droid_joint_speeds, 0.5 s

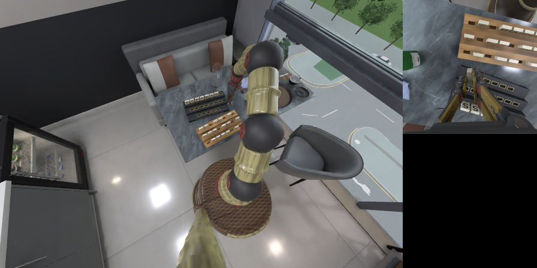R joints 24 33 28 77 0 42 -48, 625 -262 179, -1 0 -100, -41 91 0, 11. Torso joints 255. Base. Camera 37 169 1017, 41 -13 -90, -31 -95 0

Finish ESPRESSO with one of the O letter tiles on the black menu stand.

[-0.10, 0.42, -0.22, -0.51, -0.01, 0.28, 2.12, 0.94, 0.000, 0.000, 0.000, 0.000]
